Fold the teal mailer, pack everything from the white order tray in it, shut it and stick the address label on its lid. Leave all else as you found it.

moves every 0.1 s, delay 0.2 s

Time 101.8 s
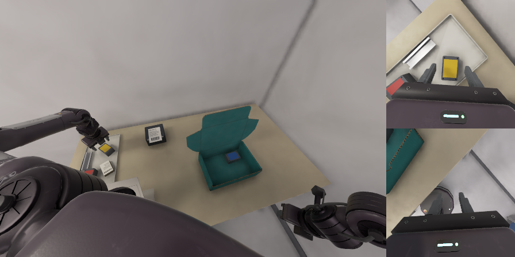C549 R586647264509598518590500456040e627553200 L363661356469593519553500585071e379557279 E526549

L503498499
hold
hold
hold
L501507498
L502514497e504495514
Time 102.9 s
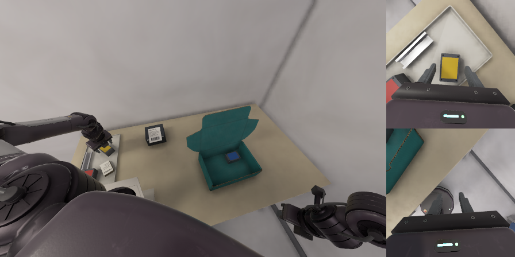C549 R586647264509598518590500456040e627553200 L364669356469593519553500585071e382556286 E526549

hold
hold
L501498499500500500460
L501499499500500500460
L500499499500500500460
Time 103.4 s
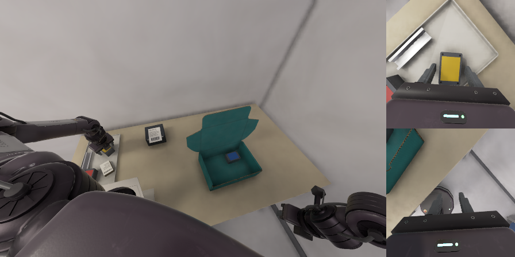C549 R586648264509598518590500456040e627553200 L364674356469593519553500585071e383556289 E526549

L500499499
L500499499500500500460
L501499499500500500490
L501499499500500500490
L501499499500500500490
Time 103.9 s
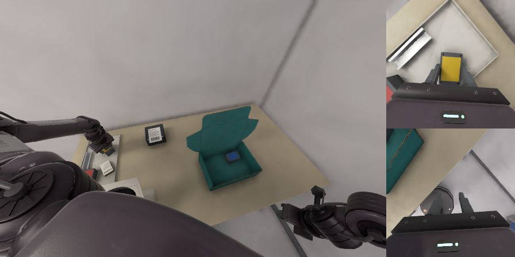C549 R586648264509598518590500456040e627553200 L364674356469593519553500585050e383556289 E526549

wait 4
L500487499
L501474499
L501460498
L505452497500501500500
L520454495500506499500
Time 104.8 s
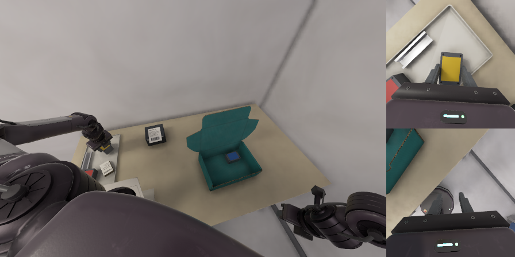C549 R586648263509598518590499456040e627553199 L365667356469593519553500585050e382555285 E526549

L538464494499512499500
L554478492499516499500
L564491491499519499500
L569496490499521500500
L569497489500522500500
